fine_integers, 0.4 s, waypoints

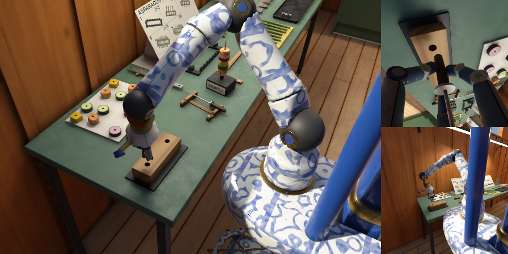R 463 139 926, 21 -30 -93, 74 -57 35, 11, tips 0 -21 145, 8 5 145, -9 3 144. Base. Camera 11 714 1676, 34 -65 -68, -87 -49 3
46302,13859,92640,24922,12033,857,1066,0,-2091,14487,800,483,14514,-910,346,14447,0,0,0

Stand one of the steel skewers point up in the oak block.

46377,14163,92296,25179,12318,-6,56,0,-846,13946,373,-524,14088,-541,-74,14179,13,-18,-1
